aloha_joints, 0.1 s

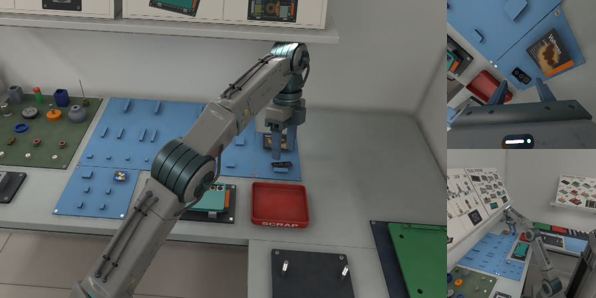R joints 53 40 14 43 -22 110 -93, 408 -454 46, -30 -1 -95, 69 -69 -21, 60. Torso joints 159. Base. Camera -253 -221 666, 73 -9 -67, -10 -99 3
[0.923, 0.697, 0.239, 0.744, -0.386, 1.920, -1.627, 0.54, 0.159, 0.000, 0.000, 0.000]

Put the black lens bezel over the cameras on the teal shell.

[0.912, 0.703, 0.225, 0.743, -0.391, 1.926, -1.317, 0.59, 0.160, 0.000, 0.000, 0.000]
